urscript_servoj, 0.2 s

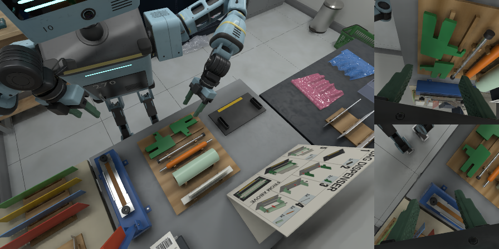R joints 137 36 -74 120 -57 95 -63, 338 -93 290, -4 17 -98, 44 89 14, 56. L joints 39 113 -25 142 -53 35 122, 327 268 125, 20 -59 -78, 98 20 9, 72. Torso joints 417. Base. Camera 736 94 758, -46 18 -87, 35 94 0
servoj([2.3959, 0.6227, -1.2886, 2.0960, -1.0014, 1.6510, -1.1000]) # right
rq_move(126) # right
servoj([0.6725, 1.9727, -0.4363, 2.4840, -0.9242, 0.6065, 2.1345]) # left
rq_move(88) # left
set_torso([0.417])
set_base([0.000, 0.000, 0.0000])

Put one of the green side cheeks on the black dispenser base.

servoj([2.3276, 0.8202, -1.3469, 2.1185, -1.0280, 1.5593, -0.9901]) # right
rq_move(172) # right
servoj([0.5369, 1.9390, -0.4345, 2.4826, -1.0608, 0.5159, 2.1649]) # left
